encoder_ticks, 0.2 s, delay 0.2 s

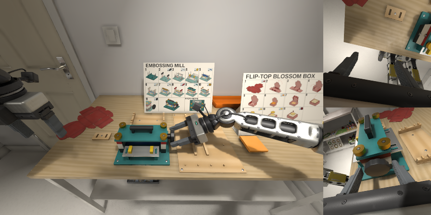R joints 69 53 -89 106 -49 38 -67, 409 -48 72, -1 88 -48, 100 -1 -5, 70. L joints 105 81 -85 123 103 -105 44, 329 336 191, 0 0 -100, 1 -100 0, 87. Torso joints 353. Base. Head 0 37. Camera 127 0 435, 80 0 -61, 0 -100 0
2837,2653,1039,3255,1485,2484,1290,70,3242,2968,1080,3446,3217,854,2550,87,353,0,0,2048,2047,2472

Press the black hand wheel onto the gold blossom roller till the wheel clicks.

2868,2716,1070,3252,1511,2612,1258,70,3242,2968,1080,3445,3217,854,2549,87,353,0,0,2048,2046,2472
